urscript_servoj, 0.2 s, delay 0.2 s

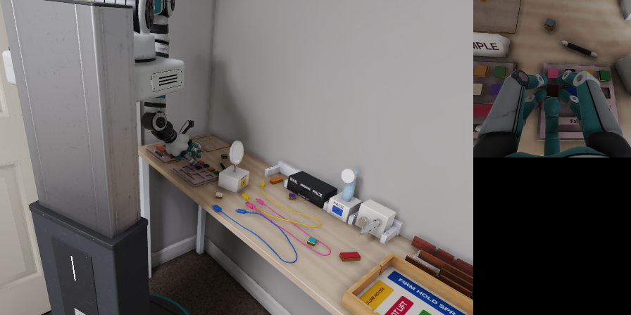R joints -26 78 117 40 -53 155, 468 59 43, 61 -27 -74, -78 -36 -51, 28, tips 0 -26 147, 25 -9 147, 11 16 147, 12 -17 93, -16 -6 147. Torso joints 930. Base. Camera -567 -613 625, 83 38 -42, 45 -89 9
servoj([-0.4623, 1.3647, 2.0467, 0.7054, -0.9221, 2.7014])
rq_move(209)
set_thumb([0.000, -0.026, 0.147])
set_index([0.025, -0.009, 0.147])
set_middle([0.011, 0.016, 0.147])
set_ring([0.012, -0.017, 0.093])
set_little([-0.016, -0.006, 0.147])
set_torso([0.930])
set_base([0.000, 0.000, 0.0000])

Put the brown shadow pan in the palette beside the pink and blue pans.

servoj([-0.4653, 1.3744, 2.0374, 0.7050, -0.9193, 2.7031])
rq_move(213)
set_middle([0.008, 0.013, 0.146])
set_ring([0.012, -0.017, 0.094])
set_little([-0.013, -0.004, 0.145])
set_base([0.000, 0.000, 0.0001])
